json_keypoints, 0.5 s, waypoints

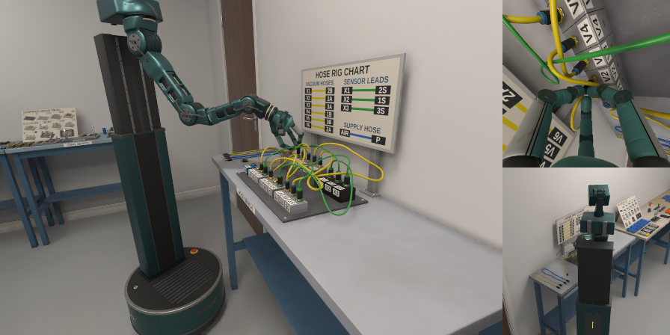R 635 260 1001, 26 50 -82, -96 3 -28, 7, tips 0 -13 152, 9 5 151, -11 6 152. Base. Camera 1155 -603 1230, -63 71 -30, 76 65 -6
{"arm": {"points": [603.8, 199.7, 1099.5, 647.7, 259.7, 1004.3, 621.7, 260.4, 996.7], "thumb": [0.0, -12.6, 151.7], "index": [9.1, 5.3, 150.5], "middle": [-10.8, 6.2, 151.6]}, "base": [0.0, 0.0, 0.000]}

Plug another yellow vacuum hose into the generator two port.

{"arm": {"points": [624.4, 238.7, 1121.2, 655.1, 269.8, 1008.0, 619.5, 265.9, 1003.1], "thumb": [0.0, -15.6, 152.7], "index": [15.6, 9.3, 153.2], "middle": [-13.7, 7.3, 152.3]}}
